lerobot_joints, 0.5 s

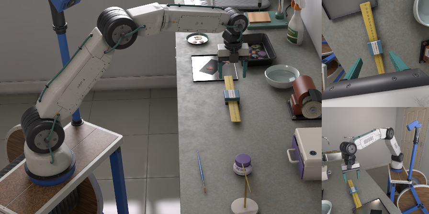R joints -55 39 67 0 74 112, 650 567 121, 0 0 -100, 84 54 0, 78. Camera 1409 -983 1209, -47 66 -58, 84 55 -5
{"j1.pos": -55.2, "j2.pos": 38.7, "j3.pos": 66.9, "j4.pos": 0.1, "j5.pos": 74.4, "j6.pos": 112.5, "grip.pos": 71}

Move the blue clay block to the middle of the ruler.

{"j1.pos": -55.2, "j2.pos": 38.6, "j3.pos": 66.1, "j4.pos": 0.1, "j5.pos": 75.4, "j6.pos": 112.5, "grip.pos": 71}
